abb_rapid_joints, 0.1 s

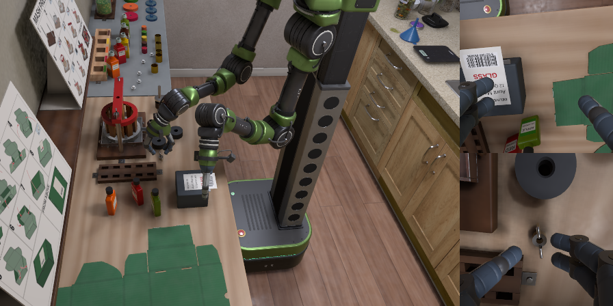R joints -41 23 75 -21 -64 -147, 549 143 48, 0 0 -100, -98 -20 0, 30, tips 0 -24 145, 12 23 146, -12 23 146. L joints 25 2 127 -32 -101 -139, 406 435 177, 0 0 -100, 18 98 0, 90, tips 0 54 146, 12 -53 147, -12 -52 146. Torso joints 687. Base. Camera 555 1306 1170, -17 -70 -69, -98 16 9
T_ROB_R: MoveAbsJ [-41.2,23.5,74.8,-20.7,-63.5,-147.1], vmax, fine, tool0;
T_ROB_R: g_MoveTo 30.0;
T_ROB_R: Set_thumb [0.0,-24.0,145.4];
T_ROB_R: Set_index [11.5,23.2,146.2];
T_ROB_R: Set_middle [-11.5,22.9,146.3];
T_ROB_L: MoveAbsJ [24.8,2.1,126.7,-32.4,-101.0,-139.2], vmax, fine, tool0;
T_ROB_L: g_MoveTo 89.6;
T_ROB_L: Set_thumb [0.0,54.2,145.6];
T_ROB_L: Set_index [11.5,-52.6,146.9];
T_ROB_L: Set_middle [-11.5,-52.5,146.5];
Set_torso [687.3];
Set_base [0.0,0.0,0.0];

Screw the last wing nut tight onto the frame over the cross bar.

T_ROB_R: MoveAbsJ [-41.2,23.2,75.0,-20.3,-63.0,-148.0], vmax, fine, tool0;
T_ROB_R: Set_thumb [0.0,-24.3,145.5];
T_ROB_R: Set_index [11.5,23.4,146.2];
T_ROB_R: Set_middle [-11.5,22.4,146.6];
T_ROB_L: g_MoveTo 90.3;
T_ROB_L: Set_thumb [0.0,54.5,145.5];
T_ROB_L: Set_index [11.5,-52.4,146.7];
T_ROB_L: Set_middle [-11.5,-53.5,146.2];
Set_base [-0.1,0.0,0.0];
